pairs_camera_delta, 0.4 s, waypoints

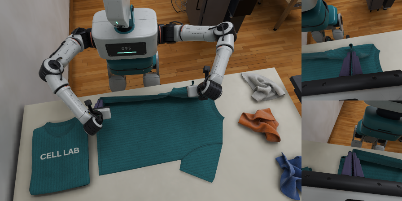R -269 11 1125, -10 -38 92, 99 -14 5, 3. L 213 -58 1059, -7 -8 99, 99 -15 6, 5. Base. Camera 1871, -2 -46 -89

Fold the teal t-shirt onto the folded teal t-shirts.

R: position x=+1 y=+10 z=+2 rotation rx=+0.9 ry=-0.2 rz=-0.2 grip=-2 | L: position x=+6 y=+30 z=+5 rotation rx=-0.2 ry=+0.0 rz=+0.0 grip=-1 | base forward=+0 left=+0 turn_left=+0.0
